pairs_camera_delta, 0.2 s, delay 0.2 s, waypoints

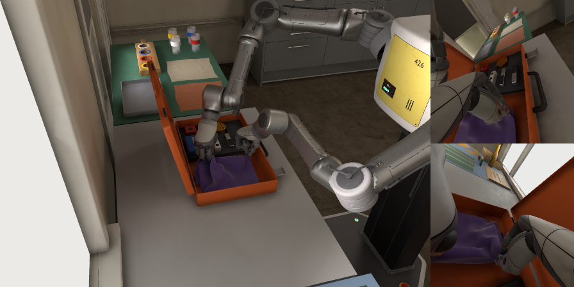R -25 58 1340, 0 79 61, -35 58 -74, 0, tips 16 32 133, 20 45 132, 7 48 68, -11 46 60. L 123 33 1369, 1 79 62, 68 45 -58, 0, tips 17 -43 133, 18 -58 134, 7 -48 67, -11 -47 60. Base. Camera 938, 0 -79 -62

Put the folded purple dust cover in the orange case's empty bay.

R: position x=-4 y=+12 z=+30 rotation rx=+0.1 ry=+0.0 rz=+0.1 thumb thumb_x=+5 thumb_y=+41 thumb_z=-19 index index_x=+7 index_y=-33 index_z=-24 middle middle_x=+0 middle_y=+0 middle_z=+0 ring ring_x=+0 ring_y=-1 ring_z=+1 | L: position x=-4 y=+12 z=+30 rotation rx=+0.2 ry=-0.2 rz=+0.2 thumb thumb_x=+5 thumb_y=-38 thumb_z=-21 index index_x=+7 index_y=+35 index_z=-22 middle middle_x=+0 middle_y=+0 middle_z=+1 ring ring_x=+0 ring_y=+1 ring_z=+0 | base forward=-1 left=+1 turn_left=+0.0
